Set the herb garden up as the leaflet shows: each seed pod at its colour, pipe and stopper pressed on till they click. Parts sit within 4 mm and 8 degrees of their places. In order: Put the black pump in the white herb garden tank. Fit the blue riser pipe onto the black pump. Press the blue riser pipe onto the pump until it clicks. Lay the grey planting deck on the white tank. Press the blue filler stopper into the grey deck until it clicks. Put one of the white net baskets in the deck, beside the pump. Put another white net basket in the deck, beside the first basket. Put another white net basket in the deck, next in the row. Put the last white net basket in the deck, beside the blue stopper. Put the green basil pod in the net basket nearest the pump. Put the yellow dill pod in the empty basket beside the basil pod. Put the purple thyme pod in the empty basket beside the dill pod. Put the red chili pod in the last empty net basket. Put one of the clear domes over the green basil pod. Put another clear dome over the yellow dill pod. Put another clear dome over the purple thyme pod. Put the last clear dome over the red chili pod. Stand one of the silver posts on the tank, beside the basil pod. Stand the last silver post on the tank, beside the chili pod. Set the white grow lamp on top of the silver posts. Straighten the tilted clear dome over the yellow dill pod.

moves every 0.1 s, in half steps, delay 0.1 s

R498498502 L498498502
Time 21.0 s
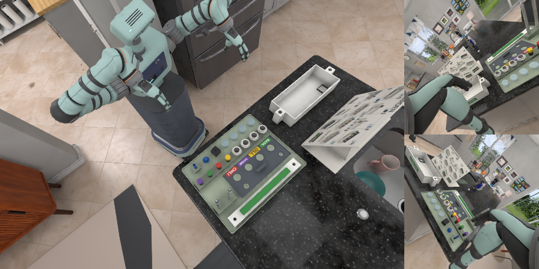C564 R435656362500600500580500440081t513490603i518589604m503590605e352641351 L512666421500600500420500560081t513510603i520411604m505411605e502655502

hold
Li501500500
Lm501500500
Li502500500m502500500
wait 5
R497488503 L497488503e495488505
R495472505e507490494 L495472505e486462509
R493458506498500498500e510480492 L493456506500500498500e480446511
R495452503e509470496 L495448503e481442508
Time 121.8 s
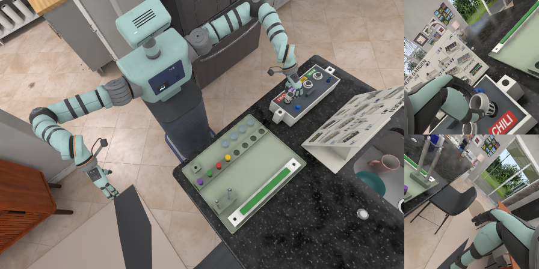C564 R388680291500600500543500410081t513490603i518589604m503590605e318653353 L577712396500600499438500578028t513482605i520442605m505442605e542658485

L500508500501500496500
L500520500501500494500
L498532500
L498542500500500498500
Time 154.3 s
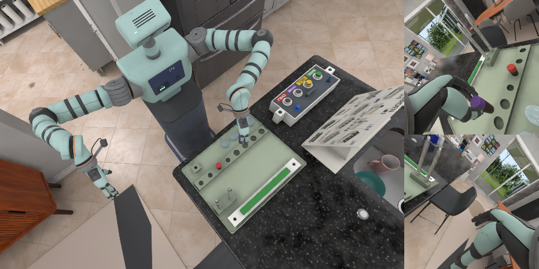C564 R388680291500600500543500410081t513490603i518589604m503590605e318653353 L516708344500600499475501597019t512477604i520445605m505445605e542661433

L583488570502496500500
L583488570502494500500
L582488568
L582488568500496500500
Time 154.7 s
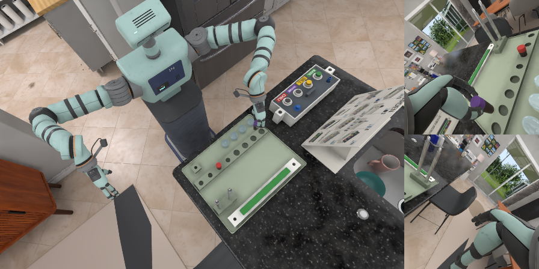C564 R388680291500600500543500410081t513490603i518589604m503590605e318653353 L535706360500600499472501596019t512477604i520445605m505445605e547661452

L582490568500494500500
L582488568502494500500
L582488568502494500500
L580490569
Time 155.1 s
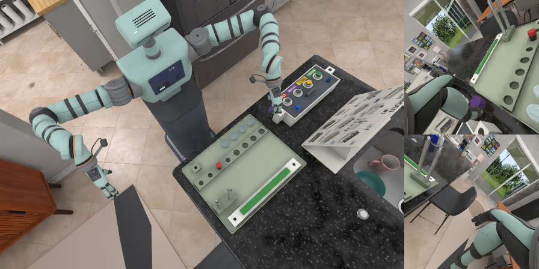C564 R388680291500600500543500410081t513490603i518589604m503590605e318653353 L553704375500600500468500595019t512477604i520445605m505445605e547660470

L582488568500496500500
L582488568500494500500
L580488569500494500500
L580488569500494500500
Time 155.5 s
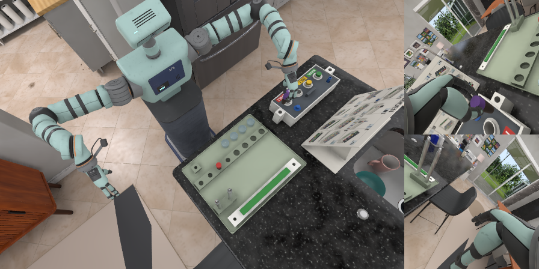C564 R388680291500600500543500410081t513490603i518589604m503590605e318653353 L571702390499600499465500594019t512477604i520445605m505445605e544659482

L580490567
L575498564502496498500
L565510555502494498500
L540524534e498498502
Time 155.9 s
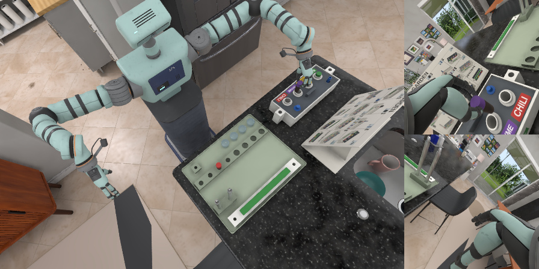C564 R388680291500600500543500410081t513490603i518589604m503590605e318653353 L588702405500600499461500592019t512477604i520445605m505445605e542659488

L516530515e502500498
L503518503
L498506500
hold
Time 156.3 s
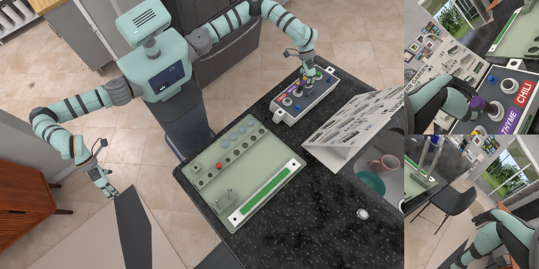C564 R388680291500600500543500410081t513490603i518589604m503590605e318653353 L593707408500600500461500592019t512477604i520445605m505445605e542659488

hold
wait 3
L496496501
hold
hold
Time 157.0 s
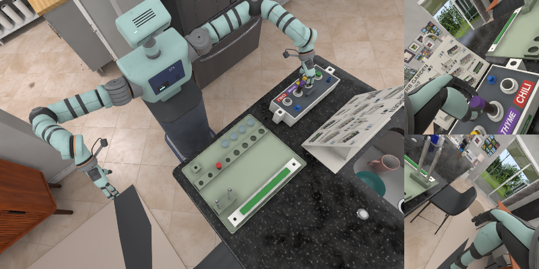C564 R388680291500600500543500410081t513490603i518589604m503590605e318653353 L592707408500600500460500592019t512477604i520445605m505445605e542659489

hold
L498508502498500500500
L498520502496500501500
L498528502496500501500
L498534502
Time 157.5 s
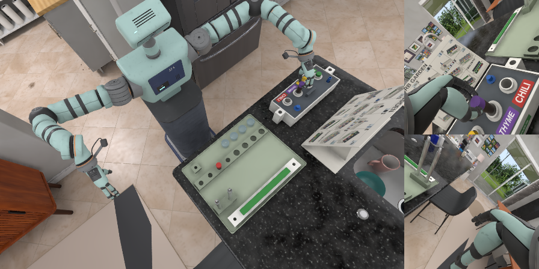C564 R388680291500600500543500410081t513490603i518589604m503590605e318653353 L592709408500600498460501592019t512477604i520445605m505445605e541659489

L498536500
L498538500
L500532500
L498526502
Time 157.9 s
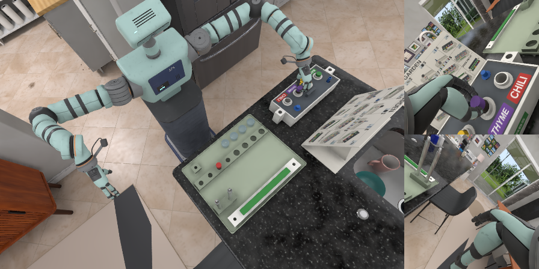C564 R388680291500600500543500410081t513490603i518589604m503590605e318653353 L592718408499600498460502592019t512477604i520445605m505445605e542661488

L498512502
L498502502
hold
hold
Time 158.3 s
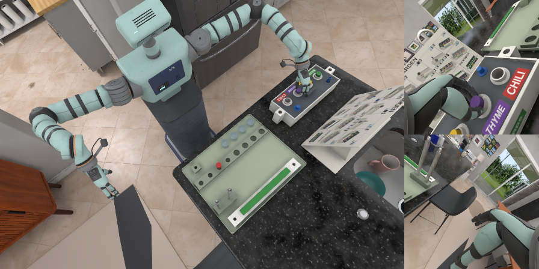C564 R388680291500600500543500410081t513490603i518589604m503590605e318653353 L592722408499600498460502592019t512477604i520445605m505445605e543663488

L498496500500502500500t500492499i499505499m500504499
Lt500497500i500502500m500501500
L498496500500502500500t500501500i500499500m500499500
L498492502i500498500m500499500
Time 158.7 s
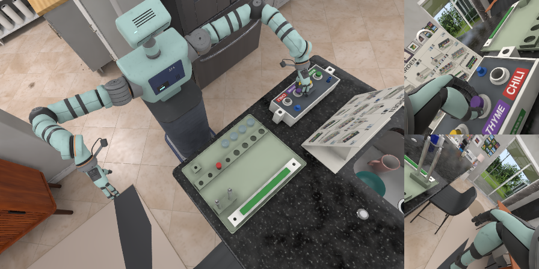C564 R388680291500600500543500410081t513490603i518589604m503590605e318653353 L592722407499600498461502592021t512478605i520445606m505445605e543663488

L498470502500502500500t500501500i500498500m500498500
L493448497t500502500i500498500m500497500
L476446483t501506500i500494500m500494500
L456456467500502500500t501508500i500491500m500491500
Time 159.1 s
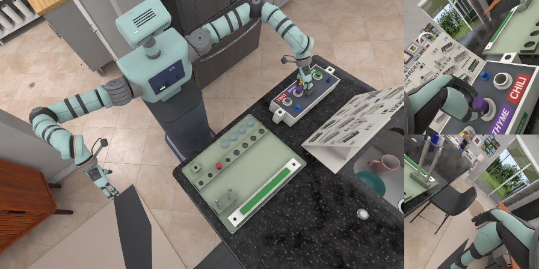C564 R388680291500600500543500410081t513490603i518589604m503590605e318653353 L591715407499600498462502593026t512480605i520442606m505442605e542661488

L436476450
L423496439500504500500
L419504436
L419506436500502500500
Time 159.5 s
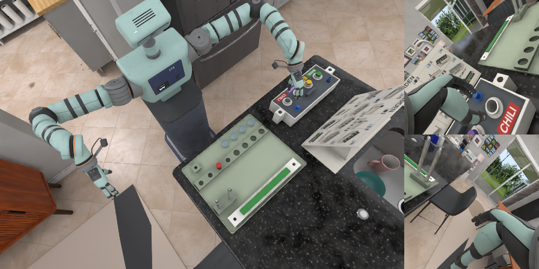C564 R388680291500600500543500410081t513490603i518589604m503590605e318653353 L577712395500600498464501593041t513487605i520434606m505434606e543660486

L419506438500504500500e512500459
L419506438
L419504436500504500500
L419506436
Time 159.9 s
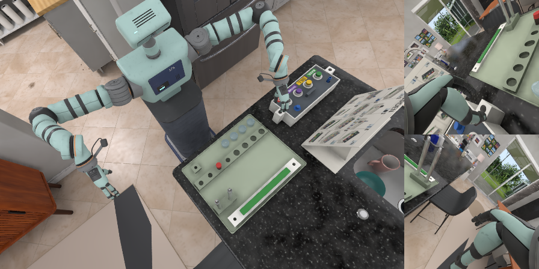C564 R388680291500600500543500410081t513490603i518589604m503590605e318653353 L559714380500600499466501594041t513487605i520434606m505434606e546661477

L419506436
L419506436500504502500
L419506438
L419506438498502500500
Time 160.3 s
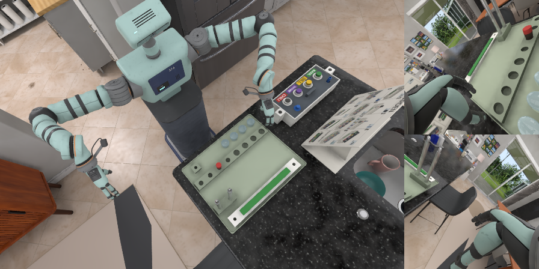C564 R388680291500600500543500410081t513490603i518589604m503590605e318653353 L541716365499600500469500595041t513487605i520434606m505434606e548663462

L419504438498504500500
L419506438500504500500
L419506438e476502409
L419506438500502500500
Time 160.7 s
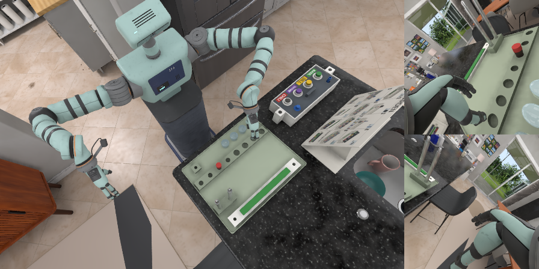C564 R388680291500600500543500410081t513490603i518589604m503590605e318653353 L523718350499600500471500596041t513487605i520434606m505434606e546666444

L421504437498504500500
L421506437498504500500
L421506437
L421504437500502500500
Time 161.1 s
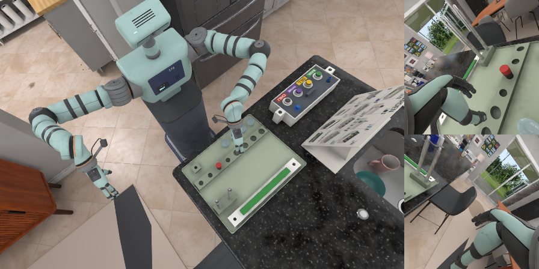C564 R388680291500600500543500410081t513490603i518589604m503590605e318653353 L506720335500600500473500596041t513487605i520434606m505434606e539667424

L424504441500504500500
L429504446498504498500
L446504458
L466500475498502500500
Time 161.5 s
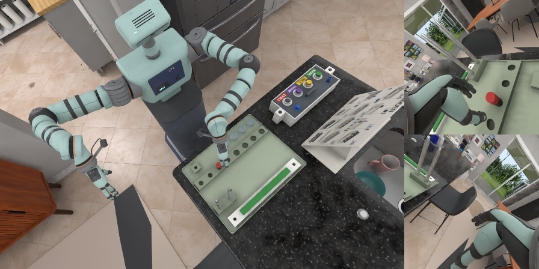C564 R388680291500600500543500410081t513490603i518589604m503590605e318653353 L489721321500600500475500597041t513487605i520434606m505434606e526669407

L483498489
hold
hold
hold
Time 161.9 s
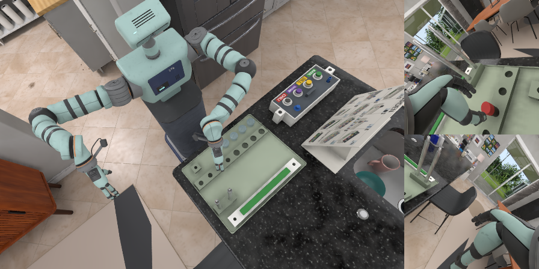C564 R388680291500600500543500410081t513490603i518589604m503590605e318653353 L486722318500600500476500597041t513487605i520434606m505434606e522670403

hold
hold
hold
L503496503
hold
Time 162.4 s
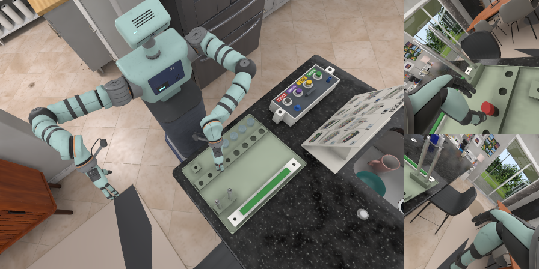C564 R388680291500600500543500410081t513490603i518589604m503590605e318653353 L486722318500600500476500597041t513487605i520434606m505434606e522670403

hold
L501498504
hold
L501504504t500493500i500505500m500506500
L501518504
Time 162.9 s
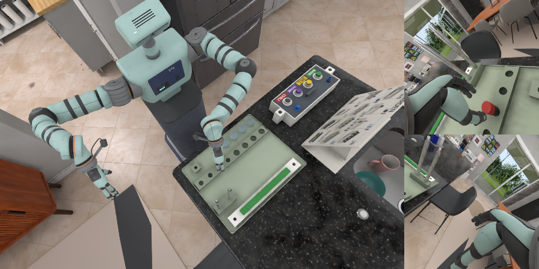C564 R388680291500600500543500410081t513490603i518589604m503590605e318653353 L486722318500600500476500597041t513487605i520434606m505434606e522670403

L501530504t500494500i500506500m500506500
L501534504t500495500i500506500m500506500
L501530504500498500500t500495500i500506500m500506500
L499520504t500495500i500507500m500506500
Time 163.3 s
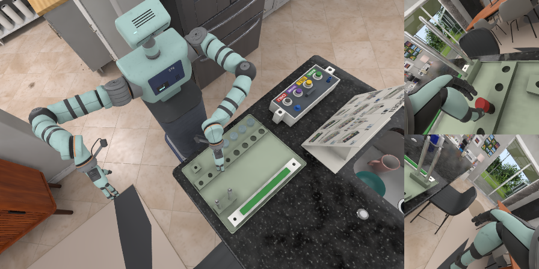C564 R388680291500600500543500410081t513490603i518589604m503590605e318653353 L486729318500600500475500597025t513479605i520441606m505442606e522674403

L499512504t500495500i500507500m500506500
Lt500498499i499502499m500501499
Lt501493498i499503499m500502499
L500498502t501489497i499504498m500503498
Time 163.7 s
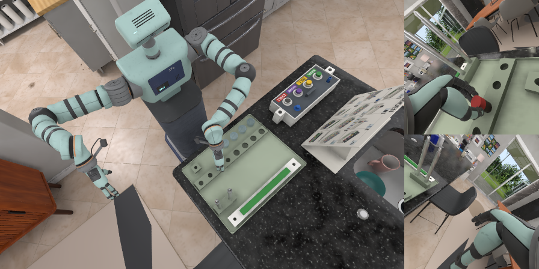C564 R388680291500600500543500410081t513490603i518589604m503590605e318653353 L486732319500600500475500597021t513479605i520445606m505446606e522676403

Lt501487496i499506498m500504498
Lt501489497i499507498
Lt501489497i499508498m500505498
hold
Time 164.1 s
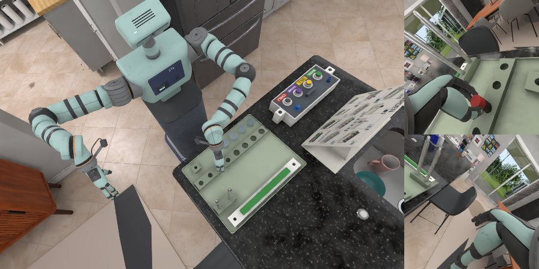C564 R388680291500600500543500410081t513490603i518589604m503590605e318653353 L486732318500600500475500597019t513477604i521444606m505446605e522676403

hold
hold
L501484504
L501460504
L506444509e503460503
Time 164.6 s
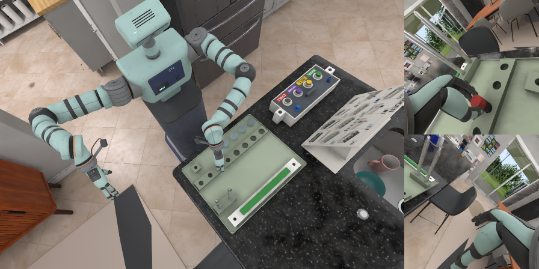C564 R388680291500600500543500410081t513490603i518589604m503590605e318653353 L486731318500600500475500597019t513477604i521444605m505447605e522675403

L516436517500498500500e514458515
L536442533500494500500e529468531
L560460552500492500500e545474550
L576474566500490500500
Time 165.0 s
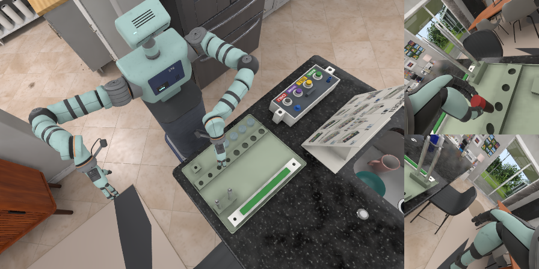C564 R388680291500600500543500410081t513490603i518589604m503590605e318653353 L490718322500600499473501596019t513477604i521445605m505447605e526667407

L581480571502488500500
L583482570502490500500
L582482568500490500500
L580482569500488500500
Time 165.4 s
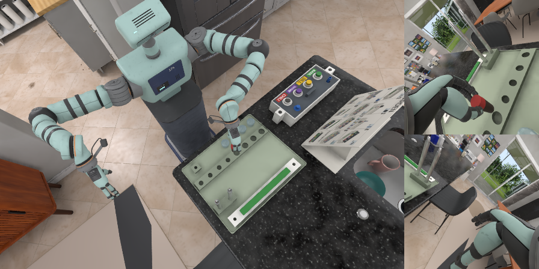C564 R388680291500600500543500410081t513490603i518589604m503590605e318653353 L507714337500600499466501594019t513477604i521445605m505447605e537663423

L581482571502488500500
L581484571502490502500
L581484571502490502500t502489497m500504499
L583482570502490500500
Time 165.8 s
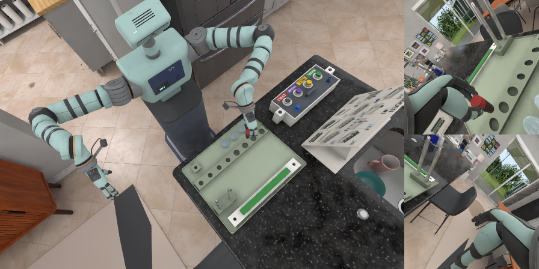C564 R388680291500600500543500410081t513490603i518589604m503590605e318653353 L525710352500600499458501591019t513477604i521445605m505447605e545661442

L582480568500490500500
L580482569500488500500
L578482569502488500500
L578480569502490500500
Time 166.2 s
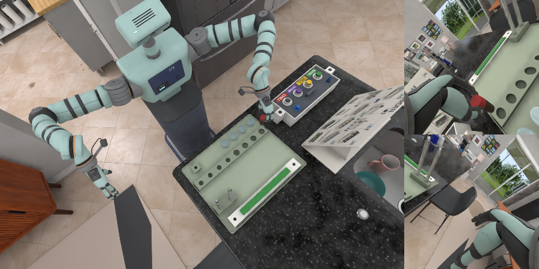C564 R388680291500600500543500410081t513490603i518589604m503590605e318653353 L543707367500600499451500587019t513477604i521444605m505447605e547659461

L580482569500490500500
L580482569500490498500
L580482569502490498500
L576486566500490500500
